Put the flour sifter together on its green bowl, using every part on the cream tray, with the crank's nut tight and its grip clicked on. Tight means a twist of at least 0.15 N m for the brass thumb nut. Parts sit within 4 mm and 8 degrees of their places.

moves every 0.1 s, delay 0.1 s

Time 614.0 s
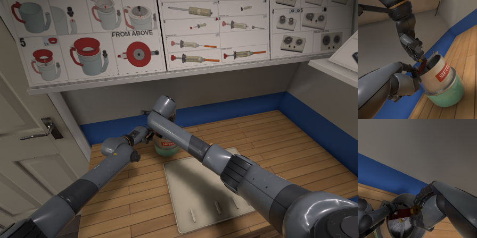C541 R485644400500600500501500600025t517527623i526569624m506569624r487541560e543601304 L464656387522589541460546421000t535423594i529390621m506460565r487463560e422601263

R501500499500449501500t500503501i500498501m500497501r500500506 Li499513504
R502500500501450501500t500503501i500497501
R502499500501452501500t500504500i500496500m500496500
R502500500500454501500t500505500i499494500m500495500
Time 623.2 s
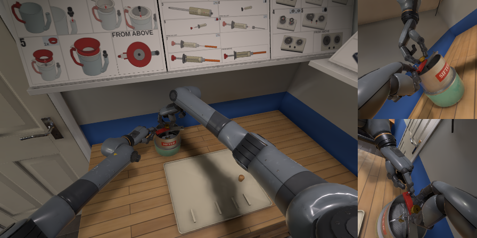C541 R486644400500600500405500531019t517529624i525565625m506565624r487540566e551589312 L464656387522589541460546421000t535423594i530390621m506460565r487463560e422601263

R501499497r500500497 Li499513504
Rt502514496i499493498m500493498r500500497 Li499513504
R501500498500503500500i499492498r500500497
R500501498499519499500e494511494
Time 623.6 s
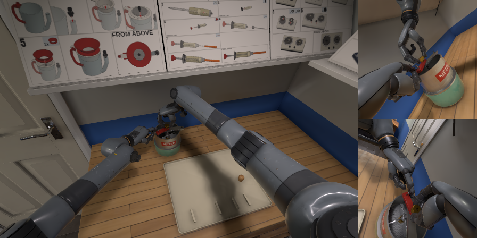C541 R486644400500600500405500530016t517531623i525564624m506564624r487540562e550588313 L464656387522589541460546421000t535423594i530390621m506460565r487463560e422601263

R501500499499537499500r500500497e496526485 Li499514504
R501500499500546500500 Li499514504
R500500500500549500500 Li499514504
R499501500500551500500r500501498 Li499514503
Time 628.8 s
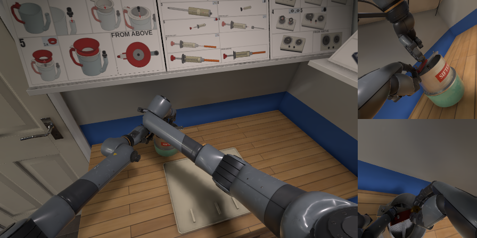C541 R485644400500600499528501596017t518530623i525563624m506564624r486543556e537600303 L464656387522589541460546421000t535423594i529390621m506460565r487463560e422601263

Rt500509498i500497499m500495499 Li499513504
R501503500500501500500t501502500i500499500m500498500 Li499514504
R501503500t501499500i500501500m500500499 Li499514504
R500503499500501499500t501499500i500502500m500501500 Li499513504
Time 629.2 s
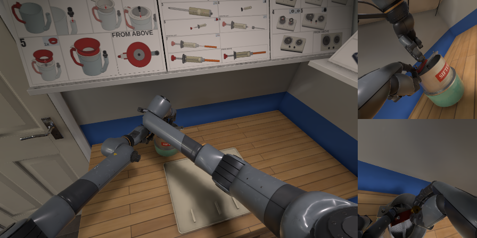C541 R485644400500600500529500596018t517530623i525563624m506564625r486543556e537600303 L464656387522589541460546421000t535423594i530390621m506460565r487463560e422601263

R500503499500495500500t501498500i500502500m500502500 Li499513504
R501502499500475500500t500498500i500503500m500503500e514498505 Li499513504
R502502499500457500500t500496500i500504500m500505500 Li499513504
R503501499500449501500r500500501 Li499514504
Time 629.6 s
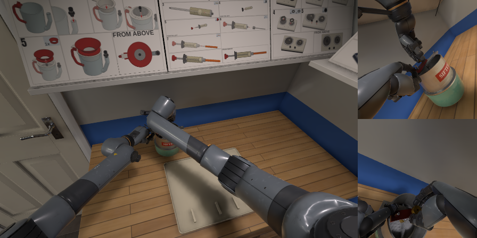C541 R485644400501600500513500599022t519527624i525566624m506566625r486543556e542601303 L464657387522589541460546421000t535423594i530390621m506460565r487463560e423601263

R502500500500448501500t498505500i500496500m500495500r500497511 Li499514504
R501500500501450501500t499506500i500496500m500495500 Li499514504
R500499499501450501500i500496500m500495500 Li499513503
R501500499500454501500t500501500i500500499m500500499 Li499513503
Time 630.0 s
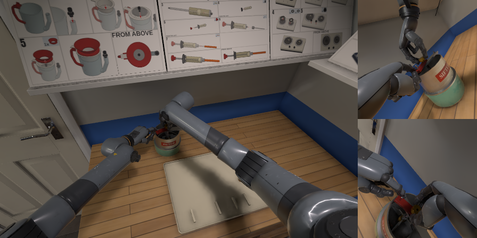C541 R486645400501600500434501575020t517529624i525565625m506565625r487540565e553599306 L464656387522589541460546421000t535423594i529390621m506460565r487463560e422601263

R501499499500457501500t500506498i500497499m500497498r500501499 Li499513503
R501498498500469502500t500512496i500495498m500495497r500500497 Li499513504
R500498497500486502500t501515495i499493498m500494498 Li499514504
Rt501513496r500500497 Li499514504
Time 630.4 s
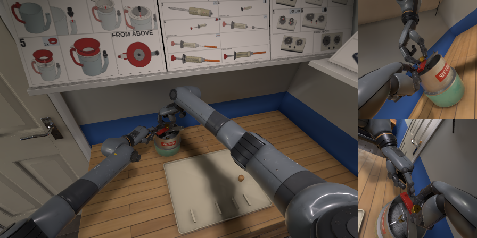C541 R486645400500600500405500530017t517531623i525565624m506564623r487540565e550589313 L464657387522589541460546421000t535423594i530390620m506460565r487463560e422601263

Ri499493498m500494498r500500497 Li499513504
Rr500500497 Li499514504
R500500497499508499500r500500497 Li499514504
R500500498499525499500 Li499513504
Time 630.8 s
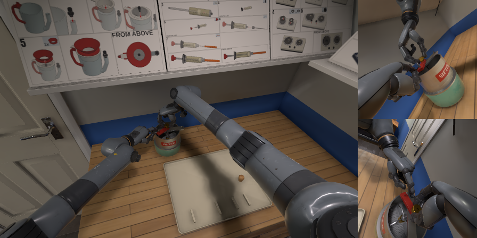C541 R486645400500600500405500531016t517531623i525565624m506564624r487540561e549588313 L464657387522589541460546421000t535423594i530390620m506460565r487463560e422601263

R501499498500538500500r500501497 Li499513504
R501499498500544500500 Li499513504
R500500499500546500500 Li499514505
R499501500500548500500t504513496r500501498 Li499514505
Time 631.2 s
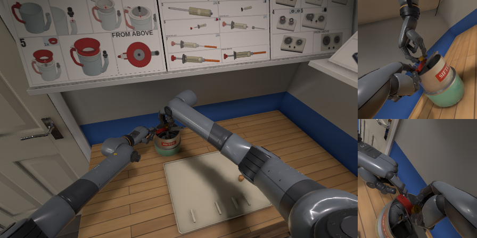C541 R486644400501600499437501578017t515531623i525564624m506564624r487541558e555597308 L464657387522589541460546421000t535423594i530390620m506460565r487463560e422601263

R499501500500550500500 Li499514504
R498502500500551500500t506514496m500497499r500501499 Li499513504
R499502500500549499500 Li499513504
R498502499500538499500i499492498m500499500r500501500 Li499513504
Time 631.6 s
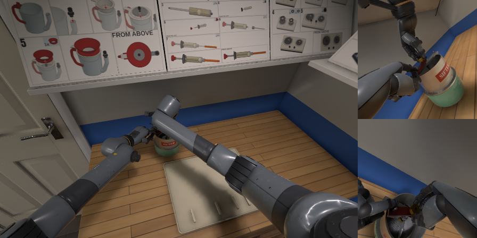C541 R486644400499600499507501600015t514531623i525565624m506561622r487542557e546602304 L464656387522589541460546421000t535423594i529390621m506460565r487463560e422601263

R498501498500525499500t508513497m500498500 Li499513504
R498502498499518499500 Li499513504
R501501499500499500500 Li499513504
Li499513503
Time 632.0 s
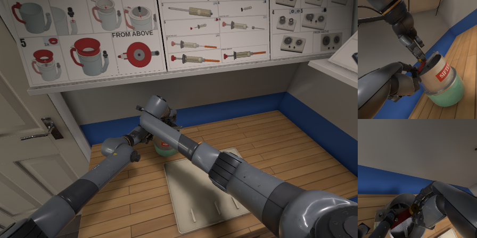C541 R485644400500600500540500591014t515532623i525566624m506559623r486543557e535599304 L464657387522589541460546421000t535423594i530390621m506460565r487463560e422601263

Li499512503
Li499513503
Li499513504
Rt504511497 Li499513504
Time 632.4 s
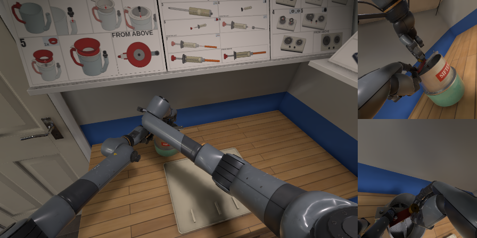C541 R486644400500600501534499594014t516532623i525566624m506559622r486543557e537600304 L464657387522589541460546421000t535423594i530390620m506460565r487463560e422601263

Rt502505499i500496499 Li499513504
Rt500499500i500501500m500501500 Li499514504
Rt500499500 Li499514504
Rt500498500i500502500m500502500 Li499514504
Rt501498500i500502500m500503500 Li499514504
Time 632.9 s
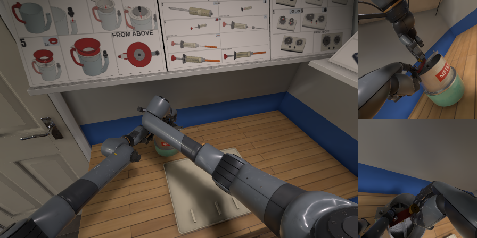C541 R486644400500600501534499594017t516530623i525567625m506559623r486543557e537600304 L464657387522589541460546421000t535423594i530390620m506460565r487463560e422601263

Rt501497500i500504500m500504500 Li499514504
Rt501494500i500504500m500508501r500498504 Li499514504
Ri500502500m500508502r500499505 Li499514504
Rm500507502r500499505 Li499514504
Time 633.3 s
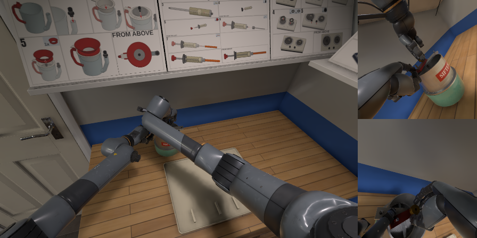C541 R486644400500600501534499594024t517526623i526571625m506564623r486542557e537600304 L464657387522589541460546421000t535423594i530390620m506460565r487463560e422601263

Rr500499506 Li499514504
R501501499 Li499514505
Rr500499504 Li499514505
R501501499500489500500 Li499514505
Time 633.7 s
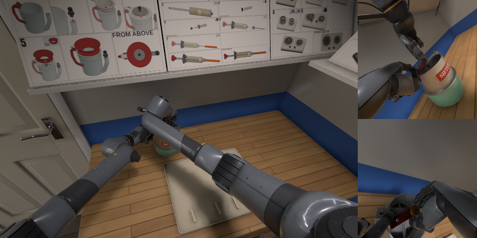C541 R486644400500600500534500594031t517523623i526571625m506571625r487540565e537600304 L464657387522589541460546421000t535423594i530390620m506460565r487463560e422601263

R500502500499473500500 Li499513504
R501503500499465500500 Li499514504
R501503500500463501500 Li499514504
R501502499501463501500 Li499514503
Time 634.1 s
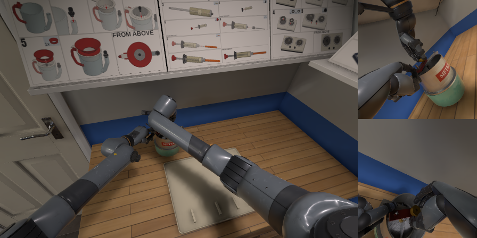C541 R486644400501600499502501600032t517523623i526571625m506571625r487540566e544602303 L464657387522589541460546421000t535423594i530390621m506460565r487463560e422601263

R501501499501463501500 Li499512503
R501501499500474501500 Li499512503
R501500500500489501500 Li499513504
Li499513504
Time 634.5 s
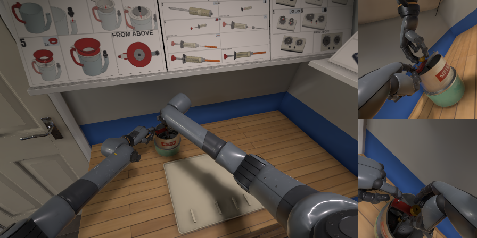C541 R486644400500600500454500589032t517523623i526571625m506571625r487540566e552601304 L464657387522589541460546421000t535423594i530390620m506460565r487463560e422601263

R500501499 Li499513504
Li499513504
Li499513504
R501502499 Li499514504
R502503498 Li499514504
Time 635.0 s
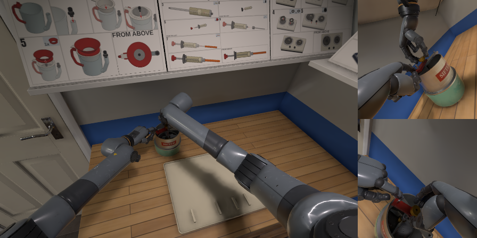C541 R486644400500600500452500588032t517523623i526571625m506571625r487540566e553601304 L464657387522589541460546421000t535423594i530390620m506460565r487463560e422601263

Li499514504
Li499514504
Li499514504
Li499514504
Rt500503500i500496500m500496500 Li499514504
R499500500t500504500i500495500m500495500 Li499514504
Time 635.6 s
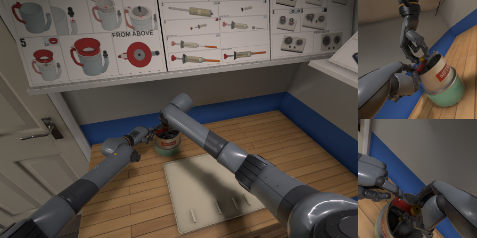C541 R486645400500600500452500588032t517523623i526571625m506571625r487540566e553601304 L464657387522589541460546421000t535423594i530390620m506460565r487463560e422601263

R499499500m500495500 Li499514504
Rt500503500i500495500m500495500 Li499514504
R500502499t500503500i500495500m500495500 Li499514504
Ri500495500m500495500 Li499514504
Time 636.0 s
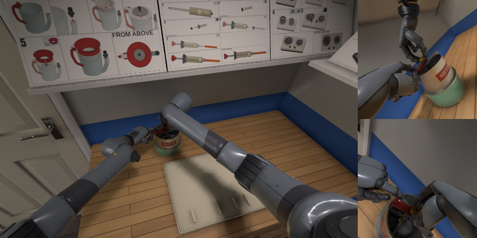C541 R486644400500600500452500588023t517527623i525566625m506565625r487540566e553601304 L464657387522589541460546421000t535423594i530390620m506460565r487463560e422601263

Rt500503501i500499500m500499500 Li499514504
Rt501506499i500496499m500496498 Li499514504
Rt502518495i499490497m500491496r500500498 Li499514504
Rt503528488i499484494m500485493r500500497 Li499514504
Rt503529488i499484494m500484493 Li499514504
R501502499500501499500t503530488i499482494m500483493r500500497 Li499514504
